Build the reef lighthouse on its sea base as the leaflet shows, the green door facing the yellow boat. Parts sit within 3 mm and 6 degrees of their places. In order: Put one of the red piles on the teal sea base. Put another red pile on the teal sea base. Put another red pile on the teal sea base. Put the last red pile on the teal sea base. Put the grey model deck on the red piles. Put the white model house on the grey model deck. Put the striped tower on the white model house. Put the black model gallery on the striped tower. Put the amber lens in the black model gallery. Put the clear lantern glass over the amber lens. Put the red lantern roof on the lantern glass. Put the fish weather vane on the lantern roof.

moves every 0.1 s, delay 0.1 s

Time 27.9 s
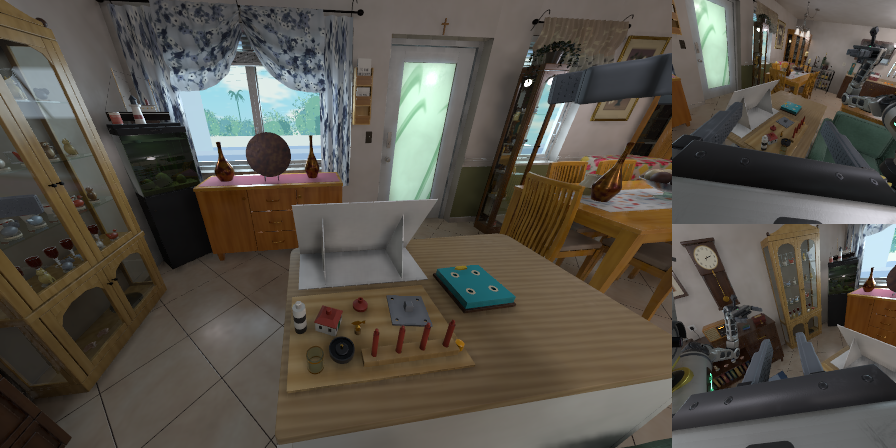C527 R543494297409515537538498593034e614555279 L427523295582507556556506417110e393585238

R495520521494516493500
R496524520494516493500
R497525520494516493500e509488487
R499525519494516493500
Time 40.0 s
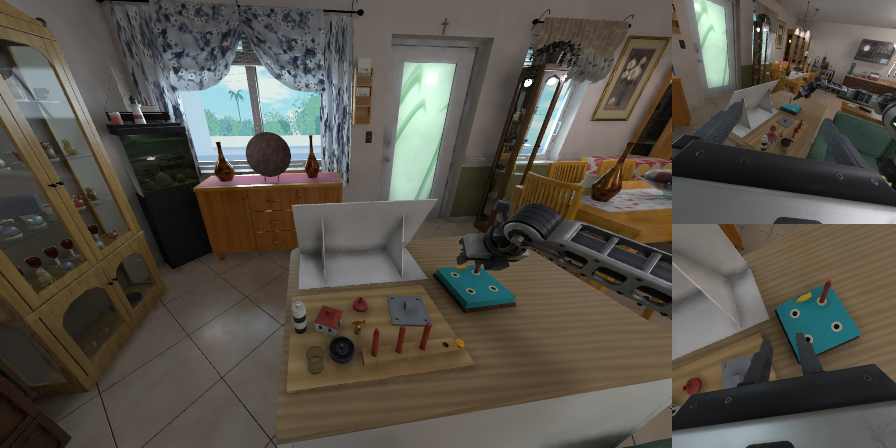C527 R586585366505578562600500492034e620551271 L427523295582507556556506417110e393585238

R461507463499488500500
R460506463500488501500
R460506463500488501500
R462507463499489500500
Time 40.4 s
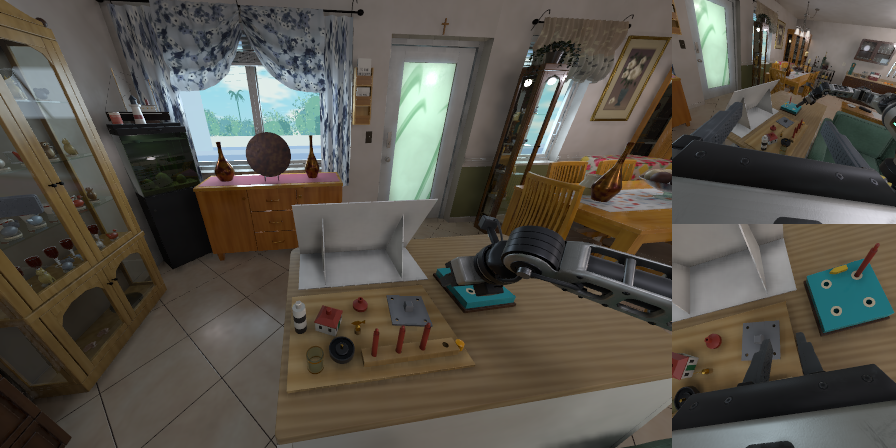C527 R567588348493578562599500512034e623548266 L427523295582507556556506417110e393585238

R464506465499489500500
R468505470500491501500
R475504476500493501500
R483503484499495500500
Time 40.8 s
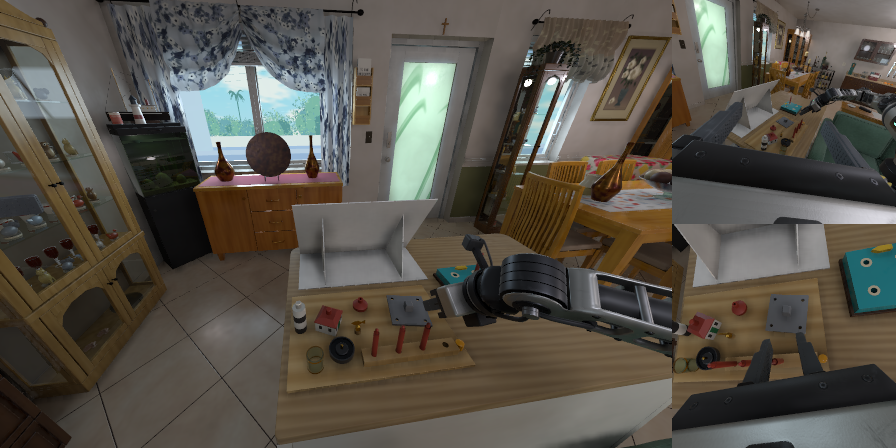C527 R552590334484578560597500526034e624549265 L427523295582507556556506417110e393585238

R489501490499496500500
R494500495500498500500
hold
hold
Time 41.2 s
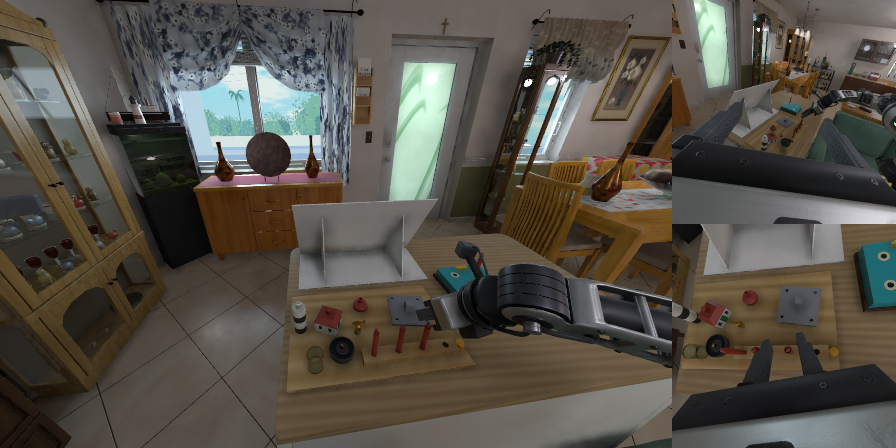C527 R548591330481579559595500530034e623550266 L427523295582507556556506417110e393585238

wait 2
R500507500
R500513501
R500517500e500501500
R500518500
